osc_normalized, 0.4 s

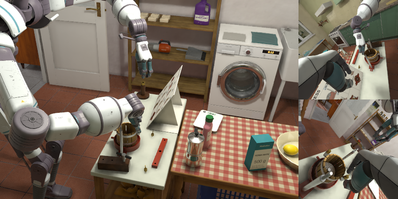R 622 -85 124, 22 11 -97, -21 98 6, 13, tips 21 35 153, 23 81 155, 9 55 89. L 603 182 285, 0 0 -100, -57 82 0, 19, tips 21 -39 153, 30 -78 155, 5 -78 155. Base. Camera 816 -1286 1061, -10 84 -54, 99 13 2

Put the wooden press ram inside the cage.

[0.000, 0.000, 0.081, 0.000, 0.000, -0.014, 0.79, 0.000, 0.000, 0.000, 0.000, 0.000, 0.000, 0.001, -0.007, 0.017, -0.003, 0.025, 0.050, 0.000, 0.000, 0.000, 0.57, 0.000, 0.028, 0.000, 0.000, -0.031, 0.000, 0.000, -0.031, 0.000, 0.000, 0.000, 0.000]
